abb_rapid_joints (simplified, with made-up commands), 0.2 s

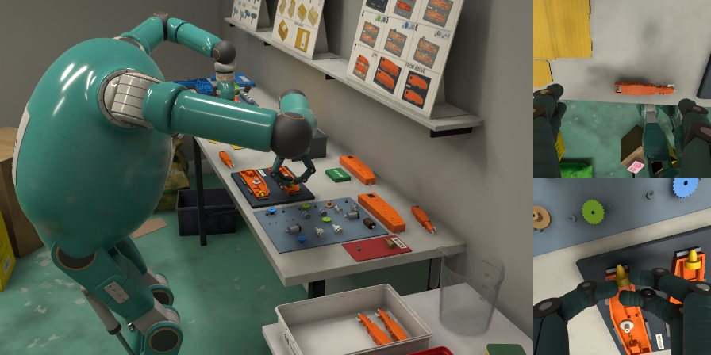R joints 86 52 -67 108 79 -85 -94, 456 -101 41, 1 6 -100, -98 21 0, 4, tips 0 -13 130, 12 14 131, -12 3 129. L joints 87 90 -70 132 -88 80 -26, 368 273 106, -1 0 -100, 0 -100 0, 126, tips 0 75 145, 12 -74 147, -12 -74 147. Torso joints 431. Base. Camera -22 -1415 661, 27 88 -39, 95 -30 -2
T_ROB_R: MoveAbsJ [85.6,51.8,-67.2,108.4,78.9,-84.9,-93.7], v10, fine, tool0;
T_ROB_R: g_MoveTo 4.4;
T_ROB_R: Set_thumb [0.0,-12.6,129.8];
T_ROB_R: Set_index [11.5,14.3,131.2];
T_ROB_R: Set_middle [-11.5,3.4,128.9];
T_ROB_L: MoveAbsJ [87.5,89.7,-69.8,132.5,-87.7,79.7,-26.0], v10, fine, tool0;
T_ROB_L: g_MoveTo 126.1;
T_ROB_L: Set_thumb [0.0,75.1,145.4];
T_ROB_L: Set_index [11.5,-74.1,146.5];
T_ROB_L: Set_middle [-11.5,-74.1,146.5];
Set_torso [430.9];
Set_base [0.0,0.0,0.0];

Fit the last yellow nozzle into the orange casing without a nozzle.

T_ROB_R: MoveAbsJ [85.5,49.5,-67.7,106.0,78.1,-84.2,-93.9], v100, fine, tool0;
T_ROB_R: g_MoveTo 0.1;
T_ROB_R: Set_thumb [0.0,-9.3,128.0];
T_ROB_R: Set_index [11.5,9.1,128.9];
T_ROB_R: Set_middle [-11.5,3.3,129.0];
